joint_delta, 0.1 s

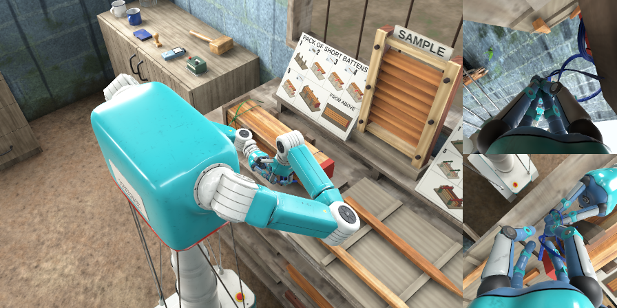R joints 46 37 -56 118 62 -89 71, 353 -96 989, 2 24 -97, 99 10 4, 24, tips 0 -19 123, 19 0 123, 0 19 123, -19 0 123. L joints 31 21 -57 74 -50 47 5, 363 -56 940, -14 -98 -14, 95 -9 -28, 0, tips 0 3 124, 7 0 128, 0 -5 127, -7 0 128. Torso joints 592. Base. Camera -320 -792 2093, 40 58 -71, 79 -62 -6

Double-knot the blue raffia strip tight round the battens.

R506506510511514490505505t500497500i503500500m500503500r497500500 Lt500483489i468500481m500529482r530500482
